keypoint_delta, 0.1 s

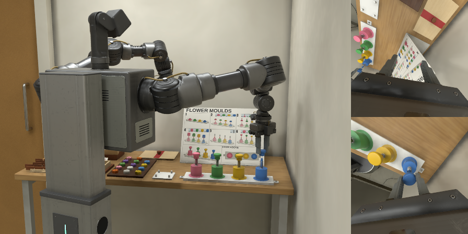R 370 433 1650, 0 100 0, 86 0 51, 32. L -13 272 1975, 25 97 1, -5 0 100, 63. Base. Camera 574, 0 17 99, 100 1 0

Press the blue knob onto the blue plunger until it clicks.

R500502500511500506490500494 L500500500 B500500500
